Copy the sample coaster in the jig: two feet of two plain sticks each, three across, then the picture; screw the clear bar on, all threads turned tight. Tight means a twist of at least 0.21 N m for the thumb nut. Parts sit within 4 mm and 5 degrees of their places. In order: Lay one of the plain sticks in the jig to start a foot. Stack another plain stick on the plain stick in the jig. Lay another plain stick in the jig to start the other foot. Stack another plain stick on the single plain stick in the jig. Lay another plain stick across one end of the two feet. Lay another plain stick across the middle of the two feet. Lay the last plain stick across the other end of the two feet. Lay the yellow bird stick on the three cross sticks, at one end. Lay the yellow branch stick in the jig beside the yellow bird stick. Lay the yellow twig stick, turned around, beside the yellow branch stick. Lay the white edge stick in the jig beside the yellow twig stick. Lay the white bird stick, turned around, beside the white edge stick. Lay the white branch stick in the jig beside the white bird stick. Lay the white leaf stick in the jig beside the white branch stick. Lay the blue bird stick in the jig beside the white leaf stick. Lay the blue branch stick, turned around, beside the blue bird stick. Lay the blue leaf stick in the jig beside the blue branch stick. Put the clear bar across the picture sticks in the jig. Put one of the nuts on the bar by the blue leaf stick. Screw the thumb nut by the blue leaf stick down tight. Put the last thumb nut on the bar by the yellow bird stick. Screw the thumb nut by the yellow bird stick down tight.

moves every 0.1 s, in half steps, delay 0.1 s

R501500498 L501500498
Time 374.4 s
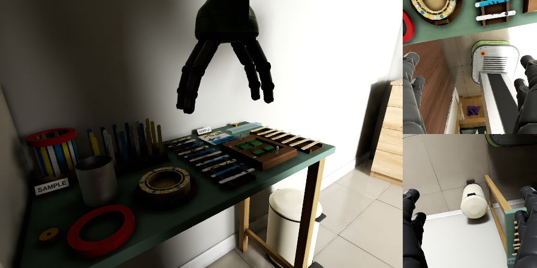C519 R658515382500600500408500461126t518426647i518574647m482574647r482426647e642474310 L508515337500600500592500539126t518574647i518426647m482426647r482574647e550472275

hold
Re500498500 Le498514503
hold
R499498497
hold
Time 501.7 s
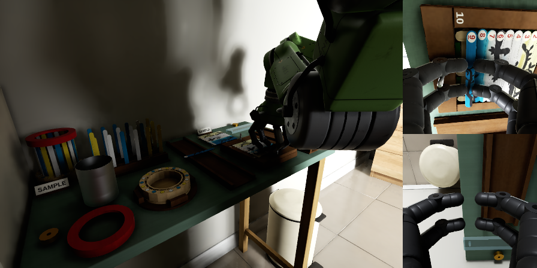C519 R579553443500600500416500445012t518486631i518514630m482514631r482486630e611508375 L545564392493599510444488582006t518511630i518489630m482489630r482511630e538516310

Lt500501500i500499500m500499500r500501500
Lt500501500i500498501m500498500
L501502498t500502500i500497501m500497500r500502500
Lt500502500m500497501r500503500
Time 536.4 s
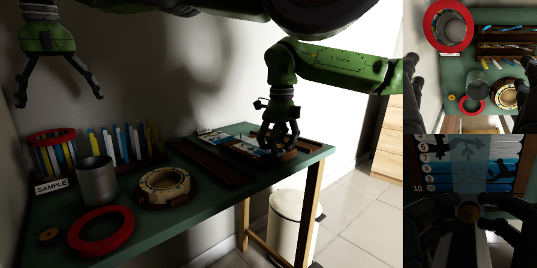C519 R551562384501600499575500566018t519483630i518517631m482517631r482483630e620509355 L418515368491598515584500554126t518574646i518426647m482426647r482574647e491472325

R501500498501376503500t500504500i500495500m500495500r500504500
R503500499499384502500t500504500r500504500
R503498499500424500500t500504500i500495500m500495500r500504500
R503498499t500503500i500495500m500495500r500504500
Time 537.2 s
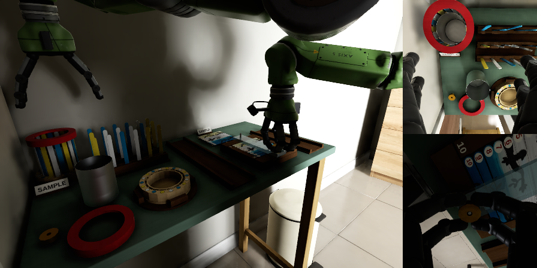C519 R550561384500600500485500599003t519489630i518508631m482508631r482490630e621505354 L418515368491598515584500554126t518574646i518426647m482426647r482574647e491472325

R503500499500508500500t500504500r500505500
R503500499500550500500t500504500i500497499e500492500 Le499502502
R503500499500596500500t500506496i500489493m500489493r500509494
R503500499500620500500t500512491i500480486m500480485r500518487
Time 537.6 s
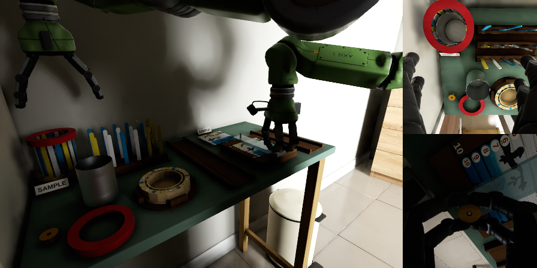C519 R550561384500600500498500600000t519493631i518506631m482507632r482493631e621504354 L418515368491598515584500554126t518574646i518426647m482426647r482574647e491473325

R502500501500624500500t500516486i500474478m500473478r500524480
R503498499500624500500t500515489i500477481m500476481r500523482
R501498498502624501500i500477481m500476481
R500498500501624498500t499515488
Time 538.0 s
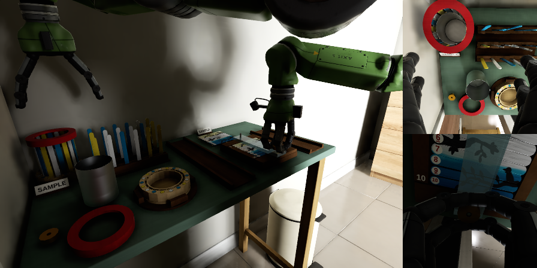C519 R551562384500600499575500566000t519495630i518503630m482504630r482495630e621507354 L418515368491598515584500554126t518574646i518426647m482426647r482574647e491473325

R500498500500626500500
R502498501500626500500t499516488i500476480m500475480r500524481
R502498501500624500500t500514490i500480484m500479483r500521484
R502498501500624500500t500513491i500482486m500481485r500519486
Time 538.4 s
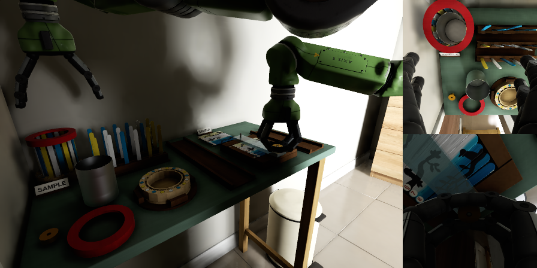C519 R551562384500600500599500483000t518495630i518502630m482504631r482495630e621511354 L418515368491598515584500554126t518574646i518426647m482426647r482574647e491473325

R502500501500624500500t500510493i500486489m500485489r500515489
R502500501500624500500t500509493i500487490m500486490r500515490
R502500501500626500500
R502500501500626500500m500485489
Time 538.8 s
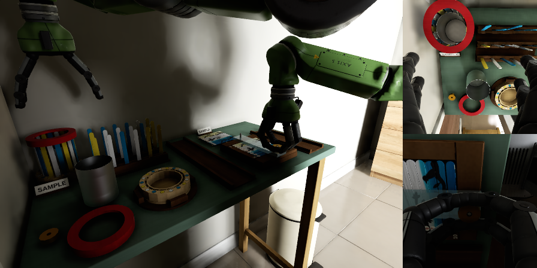C519 R551562384500600500550500413000t519495631i518503631m482504631r482495631e621514355 L418515368491598515584500554126t518574646i518426647m482426647r482574647e491473325

R502500501500624500500
R502500501498624499500
R503500502498624499500
R503500502500624500500
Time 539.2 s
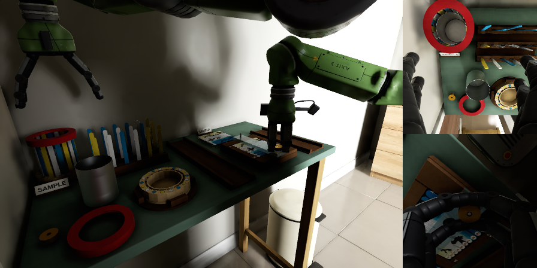C519 R550562384500600500464500407000t519495631i518503631m482504631r482495631e620517355 L418515368491598515584500554126t518574646i518426647m482426647r482574647e491473325

R503500502500626500500
R503500502500626500500
R503500502500624500500
R503500502500624500500
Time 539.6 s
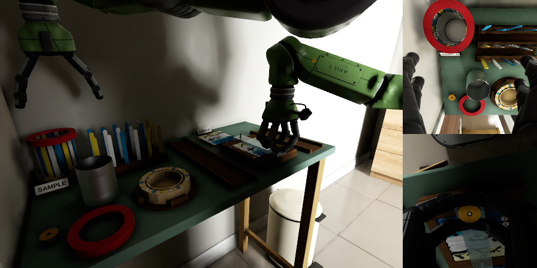C519 R550562384500600500405500470000t519495631i518503631m482504631r482495631e619520355 L418515368491598515584500554126t518574646i518426647m482426647r482574647e491473325

R503500502500624500500m500486490r500514490
R504500501500626500500t500504496i500493493m500492493r500508493
R504500501500618500500t500495499i500505498m500504498r500497498
R504500501500576500500t500489501i500513500m500512500r500489500
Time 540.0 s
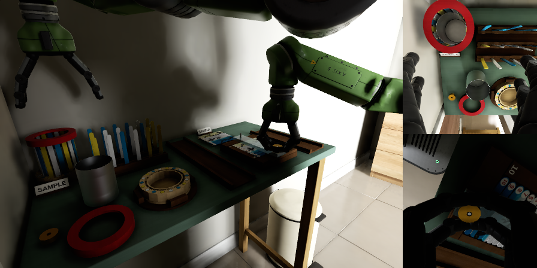C519 R550562384500600500416500555000t519495631i518503631m482504631r482495631e618522355 L418515368491598515584500554126t518574646i518426647m482426647r482574647e491473325

Rt500488502i500514501m500512501r500488501
Rt500490501i500513502m500511501r500488502
Rt500496500i500508501m500505501
Rt500499499i500503500m500502500r500498500
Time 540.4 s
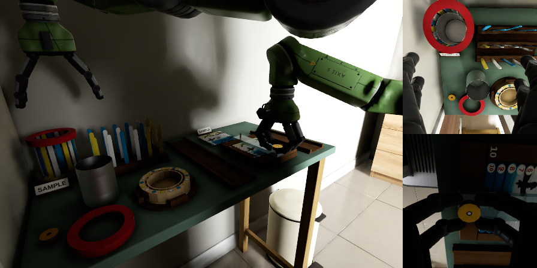C519 R551562384500600500439500579015t519484631i518515631m482515631r482485631e618523356 L418515368491598515584500554126t518574646i518426647m482426647r482574647e491473325

R500500500500492500500i500500499
R500500500500452500500i500499500
R503498499500406500500i500499500
R504498498500380500500
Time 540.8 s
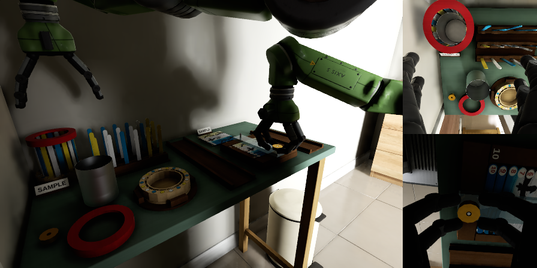C519 R550562384500600500429500571019t519483630i518518630m482517631r482483631e618523356 L418515368491598515584500554126t518574646i518426647m482426647r482574647e491473325

R503498499499376502500
R503500499500376500500
R503500499500376500500
R501500498500376500500
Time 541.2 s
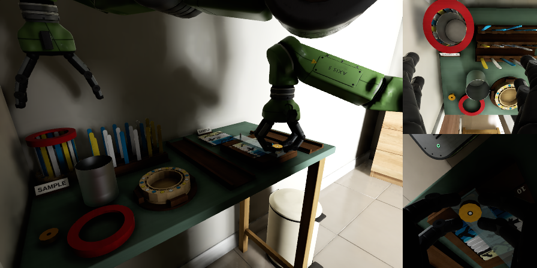C519 R551562384500600500400500492019t519483630i518517631m482517631r482483631e619521355 L418515368491598515584500554126t518574646i518426647m482426647r482574647e491473325

R500500500500376500500
R503500499500376500500
R503498499500376500500
R503498499500376500500
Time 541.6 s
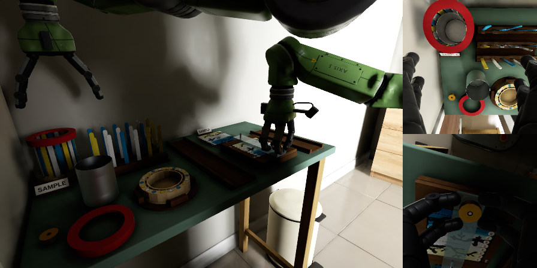C519 R550562384500600500444500417019t519483630i518517631m482517631r482483631e619519355 L418515368491598515584500554126t518574646i518426647m482426647r482574647e491473325

R503498499499376502500
R503498499499376502500
R503500499500376500500
R503500499502376501500
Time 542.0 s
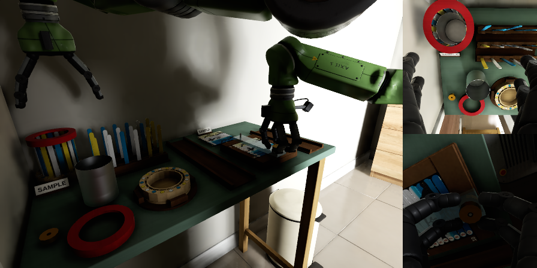C519 R551562384500600500518500402019t519483630i518517631m482517631r482483631e620516355 L418515368491598515584500554126t518574646i518426647m482426647r482574647e491473325

R501498498502376501500
R503498499500376500500
R503500499500376500500
R503500499499376502500
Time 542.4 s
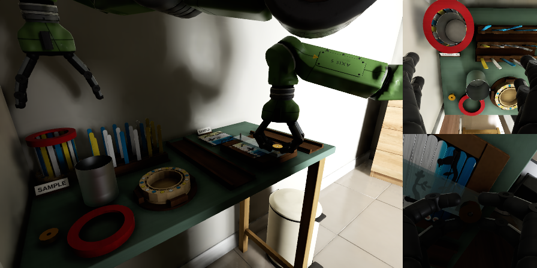C519 R550562384500600500592500462019t519483630i518517631m482517631r482483631e620513355 L418515368491598515584500554126t518574646i518426647m482426647r482574647e491473325

R503500499499376502500
R502498501500376500500
R503498499502374501500
R501498498501374503500
